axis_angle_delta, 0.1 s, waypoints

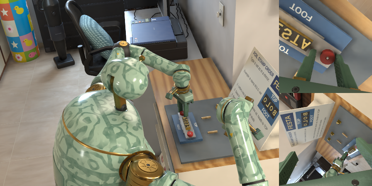R 504 -162 322, 53 53 -66, -68 -21 -71, 110. L 510 296 54, 1 0 -100, -12 99 0, 34. Camera -97 -987 1096, 25 80 -54, 93 -36 -10

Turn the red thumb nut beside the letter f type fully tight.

right position: 0.0 0.0 0.1; rotation: 0.51 0.15 0.84 0.5
left position: 0.0 0.1 3.6; rotation: -0.37 -0.03 0.93 0.6; gripper: 3.5
